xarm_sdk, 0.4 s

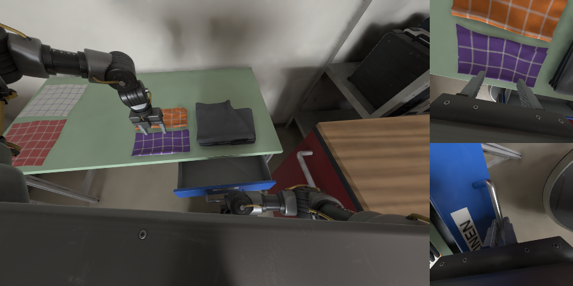R 275 -51 702, 59 8 -80, -79 -12 -60, 12. L 504 288 914, 0 0 -100, 14 -99 0, 70. Base. Head 3 58. Camera 120 3 1452, 53 3 -85, 5 -100 0
right.set_servo_cartesian([275.3, -51.2, 701.7, -143.4, -0.5, -81.9])
right.set_gripper_position(91)
left.set_servo_cartesian([504.0, 288.5, 913.5, 179.9, 0.0, 8.1])
left.set_gripper_position(540)
base.move(0.0, 0.0, 0.0)
head.move(2.9, 58.0)

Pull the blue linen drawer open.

right.set_servo_cartesian([262.3, -52.3, 701.7, -143.6, -0.2, -81.9])
right.set_gripper_position(0)
left.set_servo_cartesian([503.4, 288.7, 913.5, 179.9, 0.0, 8.1])
base.move(-0.1, 0.0, 0.0)
head.move(2.8, 58.0)
